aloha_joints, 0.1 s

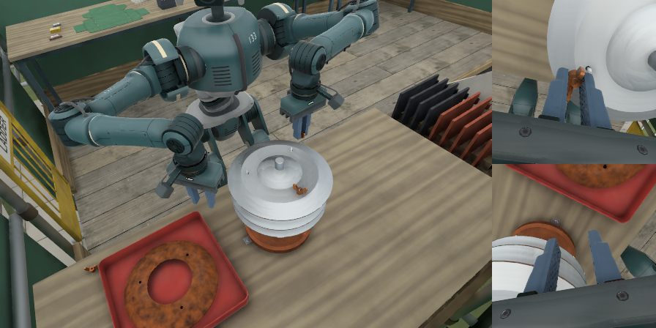R joints 104 60 -92 99 -82 98 -88, 459 -312 278, 1 0 -100, -79 -62 -1, 32. L joints 111 13 -94 87 -70 92 75, 441 -3 316, 1 -1 -100, 3 -100 1, 14. Torso joints 383. Base. Camera 871 -412 829, -60 33 -73, 54 84 -7
[1.933, 0.233, -1.632, 1.522, -1.226, 1.602, 1.316, 0.13, 1.814, 1.047, -1.611, 1.735, -1.424, 1.711, -1.539, 0.29, 0.383, 0.000, 0.000, 0.000]

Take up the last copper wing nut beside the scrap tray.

[1.934, 0.178, -1.634, 1.495, -1.216, 1.585, 1.429, 0.00, 1.786, 1.198, -1.618, 1.797, -1.462, 1.695, -1.535, 0.29, 0.383, 0.000, 0.000, 0.000]
